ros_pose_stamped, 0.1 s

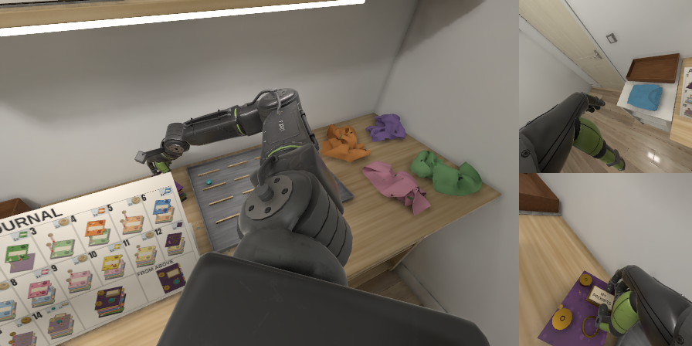R 503 -510 67, 8 15 -99, 92 -38 1, 13, tips 17 27 107, 17 66 108, 7 45 63, -10 43 56, -22 42 51. L 498 221 524, 0 0 -100, -100 0 0, 96, tips 15 12 123, 21 -106 124, 4 -106 125, -13 -107 122, -28 -104 102. Base. Head -75 45. Camera 44 -80 623, 18 -69 -70, -97 -26 0
right_pose: {position: {x: 0.5029, y: -0.5102, z: 0.0666}, orientation: {x: -0.829, y: -0.553, z: -0.072, w: 0.040}}
right_gripper: {position: 0.0130}
right_thumb: {thumb_x: 0.0167, thumb_y: 0.0271, thumb_z: 0.1070}
right_index: {index_x: 0.0174, index_y: 0.0655, index_z: 0.1080}
right_middle: {middle_x: 0.0065, middle_y: 0.0446, middle_z: 0.0631}
right_ring: {ring_x: -0.0104, ring_y: 0.0432, ring_z: 0.0560}
right_little: {little_x: -0.0220, little_y: 0.0420, little_z: 0.0507}
left_pose: {position: {x: 0.4978, y: 0.2208, z: 0.5238}, orientation: {x: 0.707, y: -0.707, z: -0.001, w: 0.001}}
left_gripper: {position: 0.0960}
left_thumb: {thumb_x: 0.0150, thumb_y: 0.0120, thumb_z: 0.1231}
left_index: {index_x: 0.0211, index_y: -0.1056, index_z: 0.1242}
left_middle: {middle_x: 0.0040, middle_y: -0.1062, middle_z: 0.1253}
left_ring: {ring_x: -0.0125, ring_y: -0.1069, ring_z: 0.1215}
left_little: {little_x: -0.0281, little_y: -0.1044, little_z: 0.1022}
base: {forward: 0.0000, left: 0.0000, turn_left: 0.000}
head: {pan: -1.309, tilt: 0.779}

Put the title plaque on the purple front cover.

right_pose: {position: {x: 0.5025, y: -0.5095, z: 0.0661}, orientation: {x: -0.828, y: -0.554, z: -0.072, w: 0.040}}
right_gripper: {position: 0.0128}
right_thumb: {thumb_x: 0.0167, thumb_y: 0.0261, thumb_z: 0.1070}
right_index: {index_x: 0.0174, index_y: 0.0666, index_z: 0.1080}
right_ring: {ring_x: -0.0108, ring_y: 0.0427, ring_z: 0.0556}
right_little: {little_x: -0.0216, little_y: 0.0420, little_z: 0.0506}
left_pose: {position: {x: 0.4976, y: 0.2208, z: 0.5239}, orientation: {x: 0.707, y: -0.707, z: -0.001, w: 0.001}}
base: {forward: 0.0000, left: -0.0001, turn_left: 0.000}
